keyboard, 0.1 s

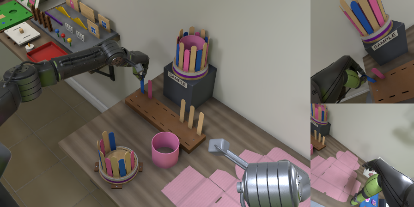R 218 616 321, 0 100 0, 71 0 70, 96, tips 15 -12 123, 21 106 124, 4 106 125, -13 107 122, -28 104 102. L -54 900 977, 6 99 9, -64 11 -76, 0, tips 15 -39 124, 17 -53 125, 6 -43 74, -10 -40 65, -22 -39 59. Base. Camera 1015, 0 73 68, 100 0 0

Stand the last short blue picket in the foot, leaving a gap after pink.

-
